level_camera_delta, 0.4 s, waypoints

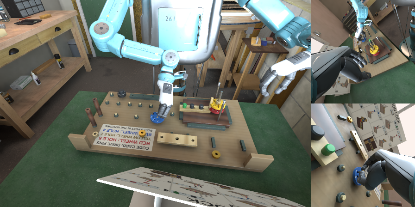R 7 458 442, -31 95 -9, 3 -9 -100, 0, tips 18 36 106, 19 54 108, 7 43 71. L 379 325 417, 1 100 0, 100 -1 6, 28, tips 15 -25 125, 24 -68 126, 6 -68 125. Base. Camera 1306, -2 66 75, 100 3 0

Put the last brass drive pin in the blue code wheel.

R500503500500500500501t500501500i500499499m500500500 L500500500500500500499t500500500i500500500m500500500 B500500500
